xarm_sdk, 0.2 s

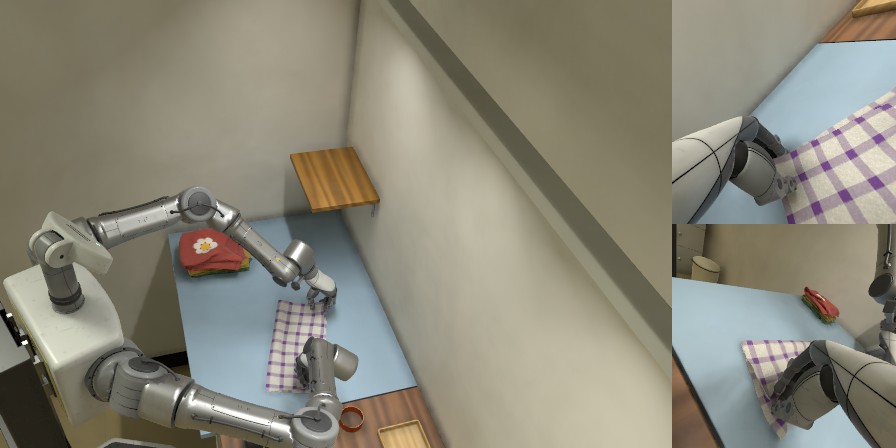R 561 -247 825, 0 0 -100, 0 100 0, 11, tips 16 36 134, 25 64 135, 6 64 135, -11 64 131. L 756 -45 826, -13 11 -99, -77 61 17, 11, tips 16 -37 134, 25 -64 135, 7 -64 135, -11 -64 131. Base. Camera -132 -1042 2435, 50 54 -68, 77 -63 7
right.set_servo_cartesian([561.2, -246.7, 825.0, 180.0, -0.1, 179.9])
right.set_gripper_position(91)
right.move_thumb(16.2, 36.4, 134.4)
right.move_index(24.9, 63.7, 135.0)
right.move_middle(6.3, 63.7, 135.1)
right.move_ring(-11.3, 63.8, 131.4)
left.set_servo_cartesian([755.6, -45.3, 825.6, 170.1, 0.1, -128.2])
left.set_gripper_position(87)
left.move_thumb(16.3, -36.8, 134.2)
left.move_index(24.6, -63.6, 135.3)
left.move_middle(6.5, -63.8, 135.1)
left.move_ring(-11.0, -63.7, 131.1)
base.move(0.0, 0.0, 0.0)

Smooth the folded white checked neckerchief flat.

right.set_servo_cartesian([561.9, -249.0, 824.8, 180.0, -0.1, 179.9])
right.set_gripper_position(117)
right.move_thumb(16.2, 34.7, 133.7)
right.move_index(24.7, 66.1, 135.0)
right.move_middle(6.3, 66.2, 135.1)
right.move_ring(-11.3, 66.7, 131.4)
left.set_servo_cartesian([757.6, -46.4, 826.3, 170.1, 0.1, -128.2])
left.set_gripper_position(117)
left.move_thumb(16.3, -35.2, 134.4)
left.move_index(24.6, -65.8, 135.8)
left.move_middle(6.7, -66.3, 135.8)
left.move_ring(-11.0, -66.2, 131.0)
